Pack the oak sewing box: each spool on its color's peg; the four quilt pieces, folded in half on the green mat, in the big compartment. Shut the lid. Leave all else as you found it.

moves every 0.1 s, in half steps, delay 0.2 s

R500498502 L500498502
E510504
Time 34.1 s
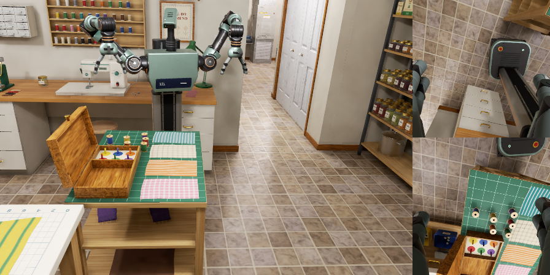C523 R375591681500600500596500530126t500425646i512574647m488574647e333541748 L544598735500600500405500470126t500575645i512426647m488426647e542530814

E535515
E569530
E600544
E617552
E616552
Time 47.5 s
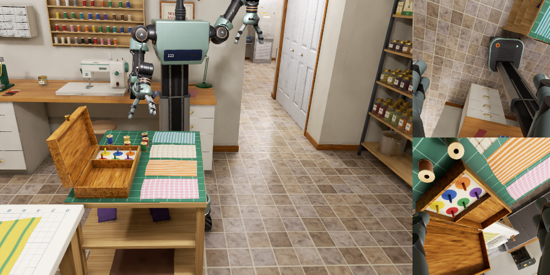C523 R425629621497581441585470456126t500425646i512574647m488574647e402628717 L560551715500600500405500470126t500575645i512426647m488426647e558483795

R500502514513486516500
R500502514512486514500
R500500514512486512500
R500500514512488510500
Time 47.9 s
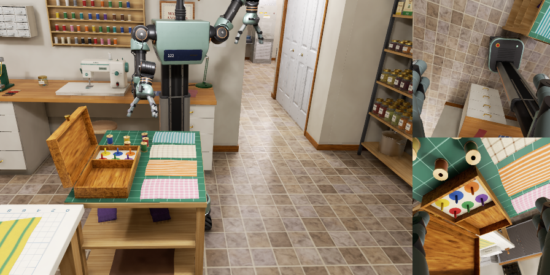C523 R425630624492586449592486464126t500425646i512574647m488574647e408627715 L560551715500600500405500470126t500575645i512426647m488426647e558483795

R500500512509490509500
R502498510507492507500
R501498508507494505500
R501498506505494505500
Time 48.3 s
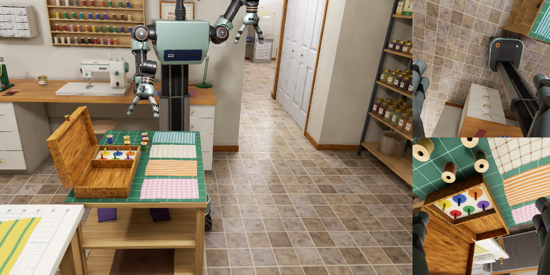C523 R425631627490589455596496471126t500425646i512574647m488574647e412627713 L560551715500600500405500470126t500575645i512426647m488426647e558483795

R499498506505496503500
hold
hold
R498500502
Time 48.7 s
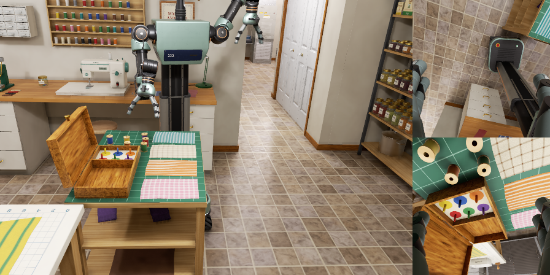C523 R426630628489590458597500474126t500425646i512574647m488574647e414627713 L560551715500600500405500470126t500575645i512426647m488426647e558483795

hold
Rt500505500i500495500m500495500
R498502500t500512500i500488500m500488500
R498506500502500500500t500511500i500489500m500489500
R498510498t500510499i500490499m500490499
R499514496504500499500t500507500i500489500m500489500
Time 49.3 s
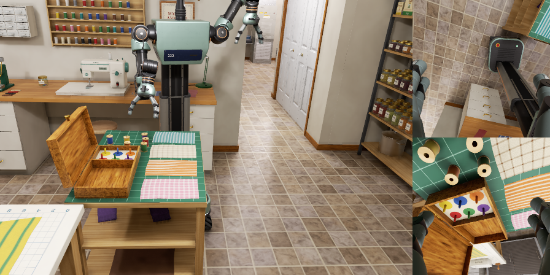C523 R426631628489590458597500474115t500433646i512565647m488565647e414627713 L560551715500600500405500470126t500575645i512426647m488426647e558483795

R499520496506500497500t500506500i500489500m500489500
R499522496506500497500t500505500i500488500m500488500
R497524496506500497500t500506500i500489500m500489500
R497524496508500499500t500507500i500489500m500489500
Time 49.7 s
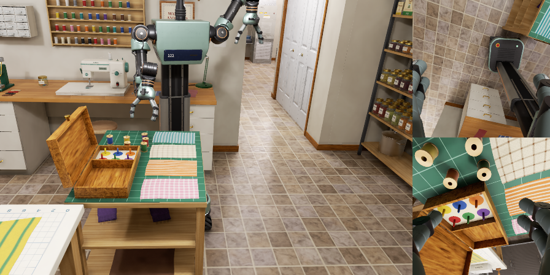C523 R426635627490592461597500474093t500443646i512552647m488552647e412627712 L560551715500600500405500470126t500575645i512426647m488426647e558483795

R499524496508500499500t500508500i500489500m500489500
R499524494506500497500t500509500i500495500m500495500
R499524494506500497500t500509500i500495500m500495500
R497524494506500499500t500509500
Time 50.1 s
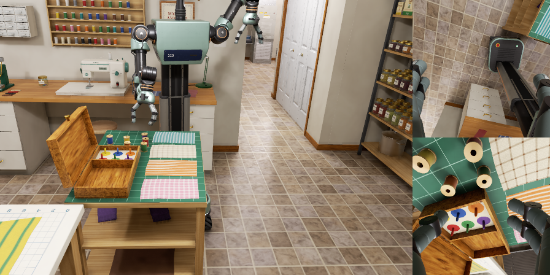C523 R426640626491594466597500474071t500451646i512539647m488539647e410626710 L560551715500600500405500470126t500575645i512426647m488426647e558483795

R499522494506500497500t500499500i500499500m500499500
R499522496506500497500t500506499i500493499m500493499
R499524496508500499500t500504500i500499500m500499500
R499524496506500499500t500507499i500495499m500495499
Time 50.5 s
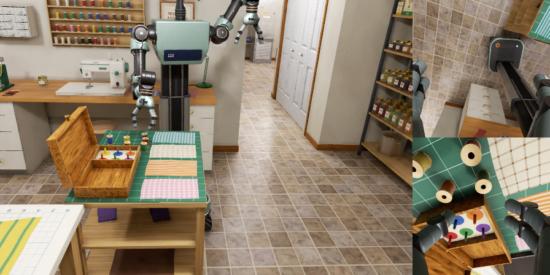C523 R426646624492595470597500474062t500458646i512537647m488537647e408626709 L560551715500600500405500470126t500575645i512426647m488426647e558483795

R499524496506500497500t500502500i500502500m500502500
R499524496506500497500
R499520496506498497500
R497516496504498499500i500502500
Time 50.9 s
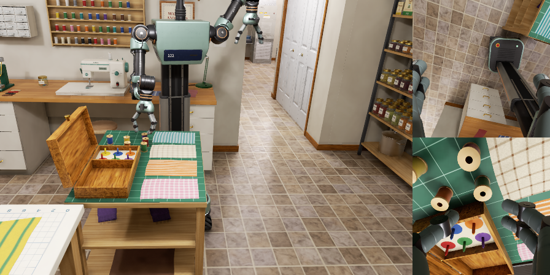C523 R426652623493597475597500474053t500463645i512533646m488533646e407626708 L560551715500600500405500470126t500575645i512426647m488426647e558483795

R498510498504500499500m500501500
R500506498
R500502500
hold
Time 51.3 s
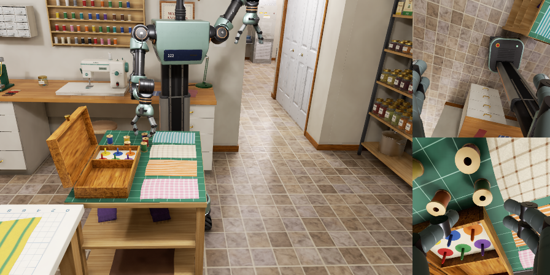C523 R426655622494597478597500475055t500463645i512536646m488535646e406625706 L560551715500600500405500470126t500575645i512426647m488426647e558483795

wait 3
R498498502
hold
R498496502
hold
hold
R498500502t500501500i500499500m500499500
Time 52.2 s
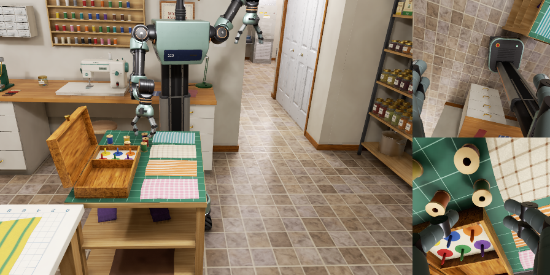C523 R426655622494597478597500475056t500463645i512536646m488535646e406625706 L560551715500600500405500470126t500575645i512426647m488426647e558483795

R498504502t500503500i500498500m500498500
R498508502t500512498i500491499m500492499
R498518500t500503500i500498500m500498500
R498526500t500512498i500491499m500490499
